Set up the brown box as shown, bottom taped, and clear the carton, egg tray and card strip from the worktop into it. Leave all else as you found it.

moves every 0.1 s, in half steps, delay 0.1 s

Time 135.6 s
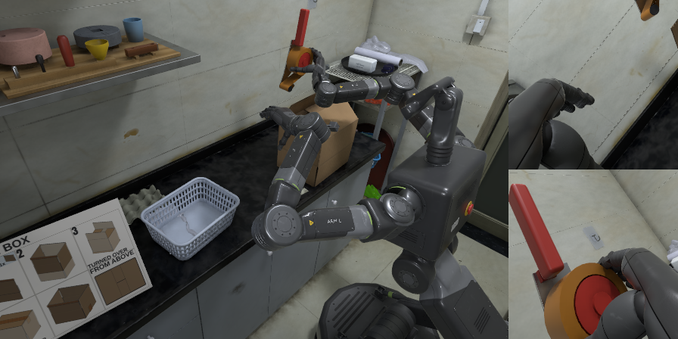C537 R551613590431500573565455561096t515489623i520606623m503606626r487603622l472600605e643629559 L521641494461582542528554421096t515512623i521399626m504394626r487393622l473398603e518642386

R579500544
R599500558497498503500e595530540
R595498554499496504500e592530531
R592500554e597522522
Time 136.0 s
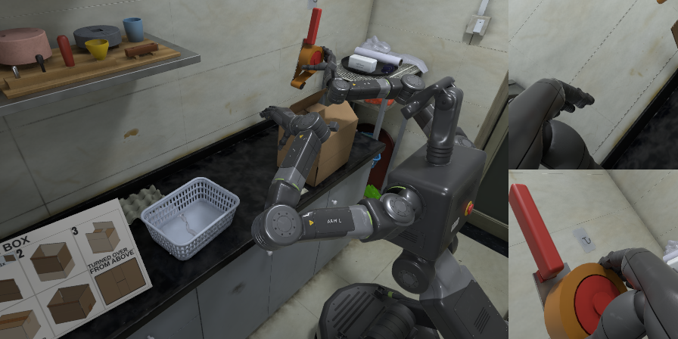C537 R569614601430500571564457563096t515489623i520606623m503606626r487603622l472600605e661634567 L522640494461582542528554421096t515512623i521399626m504394626r487393622l473398603e518642386

R589500551499498501500e597516514
R589498551497498503500e596520508
R591498550497496503500t498535502r503490502e595520501
R592500551e595518496 L503496500
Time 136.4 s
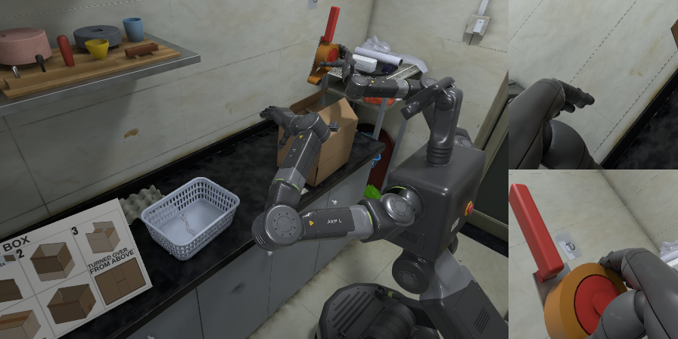C537 R585615611428500570563458565096t515489623i520606623m503606626r487603622l472600605e677637569 L521641494461582542528554421096t515512623i521399626m504394626r487393622l473398603e518642386

R589498551497498503500e587520489 L504496501
R582502547497498503500e580524488 L506498508497500497500
R575504540499498504500e569522485 L509496522494500495500
R562510533497498506500 L516494545488500489500
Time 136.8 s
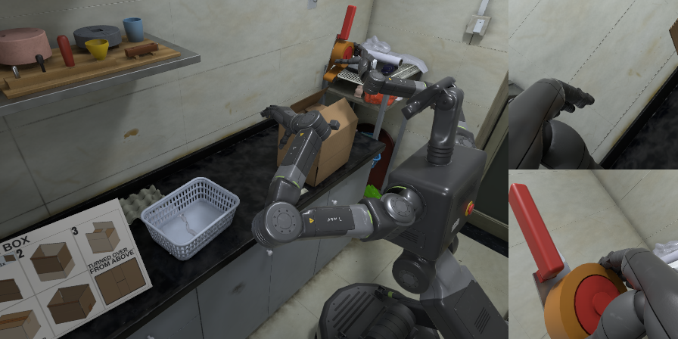C537 R605616623427500568563461568096t515489623i520606623m503606626r487603622l472600605e700643566 L523640497462584540529552419096t515512623i521399626m504394626r487393622l473398603e517641390

R550512525496500504500 L525492564484498485500
R540516519496500504500 L531490581480498481500
R534516516495500506500 L535488591478498479500
R532518513495500506500 L537488595477500478500e521450624
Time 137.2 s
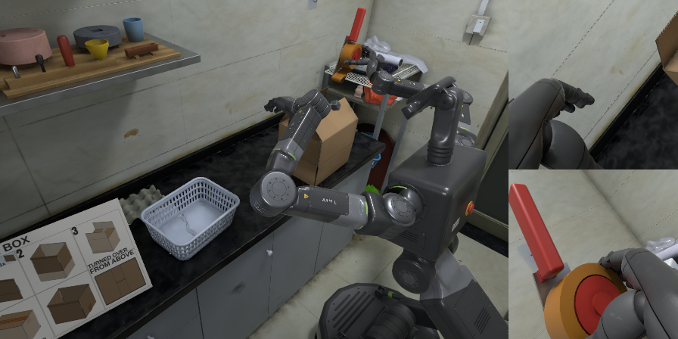C537 R615620628426500568564466569096t515489623i520606623m503606626r487603622l472600605e708647564 L529639514475593527536535413096t515512623i521399626m504394626r487393622l473398603e516632414

R533518512496500504500 L535488594477500478500
R531518510496500504500 L534488592478498479500
R531518510495500506500 L535490591480498481500
R529524508495500506500 L538494591482498481500
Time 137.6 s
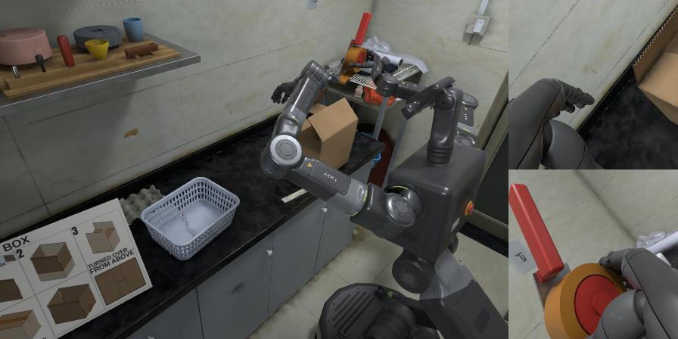C537 R621625631426500568565470570096t515489623i520606623m503606626r487603622l472600605e712649562 L536638532488599511540515410096t515512623i521399626m504394626r487393622l473398603e522625433

R526532505495500506500 L540498589485498483500
R524546501493500507500 L544504585490496488500
R521558495492500509500e519510488 L549510576494496495500e568490583
R515552492493500507500 L543512560e554494559
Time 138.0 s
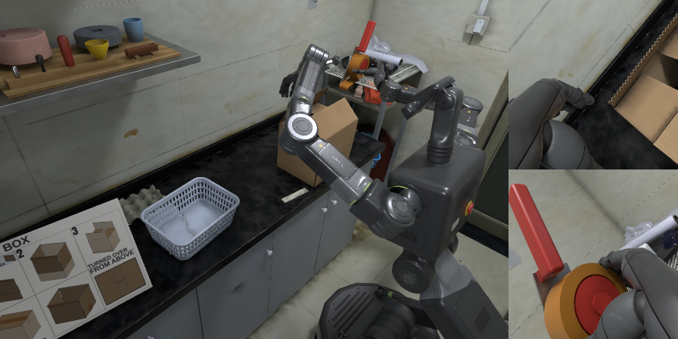C537 R627636633426500568566479572096t515489623i520606623m503606626r487603622l472600605e718653559 L547639553500600499543499410096t515512623i521399626m504394626r487393622l473398603e538621460

R508540491496500504500 L535508544503498500500
R505536491496500504500 L527508536503496500500
R504532493496500504500e504522496 L525506532
R506518497e506522497 L516504518
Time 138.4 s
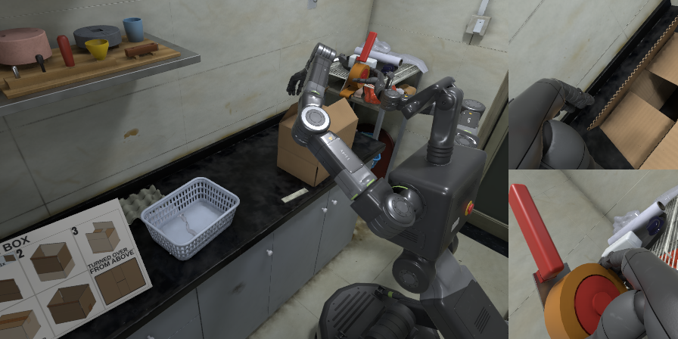C537 R628645632426500568567484573096t515489623i520606623m503606626r487603622l472600605e720656558 L554641563500600499545499410096t515512623i521399626m504394626r487393622l473398603e547621469

L506500505
R501492496 L500498497
hold
hold
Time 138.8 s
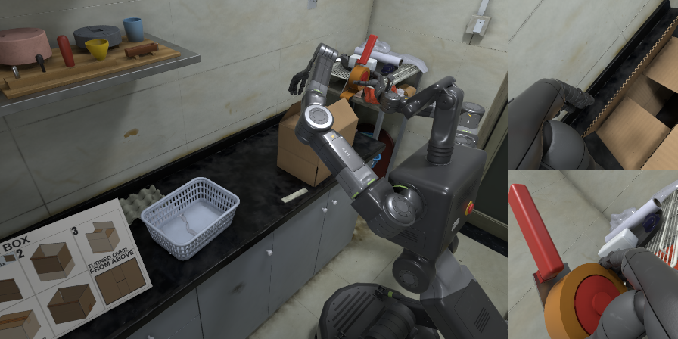C537 R629646632426500568567484573096t515489623i520606623m503606626r487603622l472600605e720657558 L555641564500600500545500410096t515512623i521399626m504394626r487393622l473398603e548621469

hold
R501494496 L500496494
R500494494 L500496492
hold
R497494494
